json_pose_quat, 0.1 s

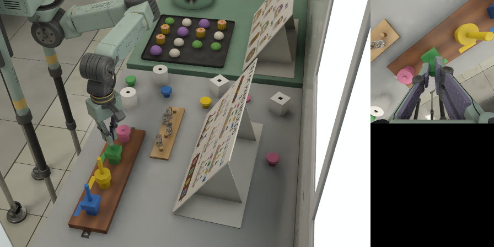R 555 -377 127, 0 0 -100, -60 -80 0, 9. Base. Camera 992 -1255 1081, -17 70 -69, 98 21 -2
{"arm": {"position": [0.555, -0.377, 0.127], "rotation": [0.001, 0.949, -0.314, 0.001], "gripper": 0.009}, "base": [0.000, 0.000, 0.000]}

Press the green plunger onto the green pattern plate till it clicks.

{"arm": {"position": [0.555, -0.377, 0.128], "rotation": [-0.001, 0.949, -0.315, -0.002], "gripper": 0.000}}
